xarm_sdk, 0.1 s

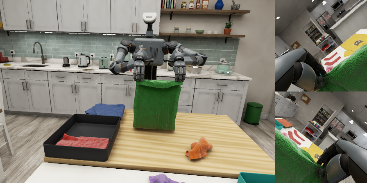R 699 -31 1162, 35 0 -94, 94 1 35, 3, tips 17 42 121, 25 61 124, 6 61 124, -13 57 121. L 702 196 1173, 38 2 -93, -93 0 -38, 1, tips 16 -41 122, 24 -58 125, 6 -59 126, -13 -50 121. Base. Camera 1736 33 1388, -96 -7 -28, -8 100 3
right.set_servo_cartesian([698.5, -30.9, 1162.0, 159.3, 0.5, 90.7])
right.set_gripper_position(25)
right.move_thumb(16.6, 41.8, 120.6)
right.move_index(24.8, 61.3, 124.2)
right.move_middle(5.6, 60.9, 124.0)
right.move_ring(-13.4, 56.8, 120.9)
left.set_servo_cartesian([702.3, 195.7, 1173.4, -157.9, 1.0, -89.3])
left.set_gripper_position(7)
left.move_thumb(16.0, -41.2, 122.3)
left.move_index(24.4, -57.7, 125.5)
left.move_middle(5.6, -59.1, 126.0)
left.move_ring(-12.9, -50.5, 121.3)
base.move(0.0, 0.0, 0.0)

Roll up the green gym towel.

right.set_servo_cartesian([722.1, -27.9, 1188.1, 157.0, 0.4, 90.6])
right.set_gripper_position(0)
right.move_thumb(18.9, 50.9, 117.1)
right.move_index(23.8, 51.9, 120.9)
right.move_middle(5.6, 56.8, 122.2)
right.move_ring(-13.6, 57.5, 120.9)
left.set_servo_cartesian([724.8, 198.8, 1199.6, -155.4, 0.8, -89.3])
left.set_gripper_position(0)
left.move_thumb(21.4, -69.6, 107.8)
left.move_index(22.4, -36.1, 115.8)
left.move_middle(5.6, -46.3, 119.8)
left.move_ring(-13.0, -50.5, 120.7)
